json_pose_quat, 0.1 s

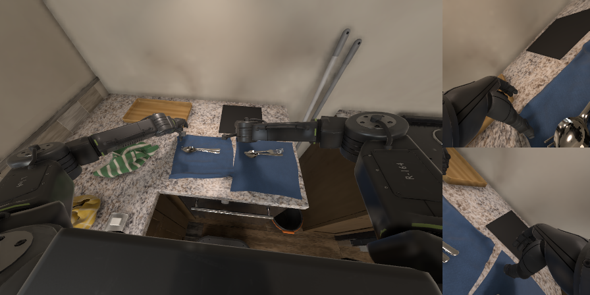R 582 -23 1010, 13 1 -99, 99 9 14, 36, tips 12 15 105, 17 64 105, 3 63 105, -10 64 102, -23 66 92. L 594 244 986, 10 -1 -100, -99 10 -10, 70, tips 12 1 106, 17 -80 106, 4 -83 105, -10 -83 102, -24 -82 89. Base. Head 6 54. Camera 127 9 1542, 58 6 -81, 10 -100 0
{"right": {"position": [0.582, -0.023, 1.010], "rotation": [0.046, 0.671, 0.738, 0.050], "gripper": 0.036, "thumb": [0.012, 0.015, 0.105], "index": [0.017, 0.064, 0.105], "middle": [0.003, 0.063, 0.105], "ring": [-0.010, 0.064, 0.102], "little": [-0.023, 0.066, 0.092]}, "left": {"position": [0.594, 0.244, 0.986], "rotation": [0.033, -0.670, 0.741, -0.036], "gripper": 0.070, "thumb": [0.012, 0.001, 0.106], "index": [0.017, -0.080, 0.106], "middle": [0.004, -0.083, 0.105], "ring": [-0.010, -0.083, 0.102], "little": [-0.024, -0.082, 0.089]}, "base": [0.000, 0.000, 0.000], "head": [0.100, 0.948]}

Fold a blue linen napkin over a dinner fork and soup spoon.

{"right": {"position": [0.588, -0.013, 1.003], "rotation": [0.038, 0.673, 0.737, 0.041], "gripper": 0.035, "thumb": [0.013, 0.016, 0.105], "index": [0.017, 0.063, 0.105], "middle": [0.003, 0.064, 0.105], "little": [-0.023, 0.065, 0.092]}, "left": {"position": [0.597, 0.249, 0.984], "rotation": [0.030, -0.671, 0.740, -0.032], "gripper": 0.065, "thumb": [0.012, -0.001, 0.105], "index": [0.017, -0.074, 0.105], "middle": [0.004, -0.077, 0.105], "ring": [-0.010, -0.076, 0.102], "little": [-0.024, -0.078, 0.091]}}
